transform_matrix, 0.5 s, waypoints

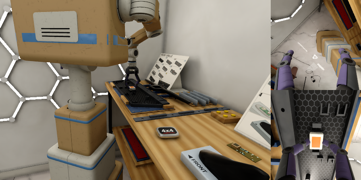R 415 -117 44, 0 -3 -100, -60 80 -2, 31, tips 0 -24 145, 0 24 146. L 255 258 171, 0 0 -100, 0 -100 0, 126, tips 0 75 146, 0 -74 147. Base. Camera -603 -457 328, 92 28 -27, 30 -95 3
right matrix: -0.802 -0.597 0.001 0.415 -0.597 0.802 -0.027 -0.117 0.016 -0.022 -1.000 0.044; gripper: 0.031; thumb: 0.000 -0.024 0.145; index: 0.000 0.024 0.146
left matrix: 1.000 0.000 -0.002 0.255 0.000 -1.000 0.000 0.258 -0.002 0.000 -1.000 0.171; gripper: 0.126; thumb: 0.000 0.075 0.146; index: 0.000 -0.074 0.147
base: 0.000 0.000 0.000

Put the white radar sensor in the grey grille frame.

right matrix: -0.802 -0.597 0.002 0.415 -0.597 0.802 -0.027 -0.117 0.014 -0.023 -1.000 0.038; gripper: 0.016; thumb: 0.000 -0.010 0.140; index: 0.000 0.004 0.139
left matrix: 1.000 0.000 -0.001 0.255 0.000 -1.000 0.001 0.258 -0.001 -0.001 -1.000 0.171
